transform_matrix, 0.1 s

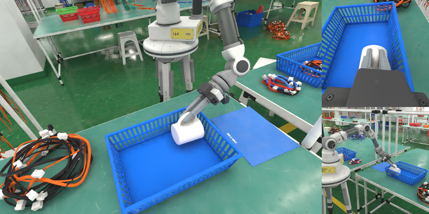R 592 231 108, 63 -58 -52, -74 -65 -17, 14. Camera 1003 325 510, -71 -31 -64, -33 94 -8
matrix: 0.240 -0.737 0.632 0.592 -0.489 -0.654 -0.577 0.231 0.839 -0.170 -0.517 0.108; gripper: 0.014

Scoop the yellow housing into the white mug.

matrix: 0.337 -0.717 0.610 0.610 -0.406 -0.695 -0.593 0.229 0.849 -0.048 -0.526 0.110; gripper: 0.000
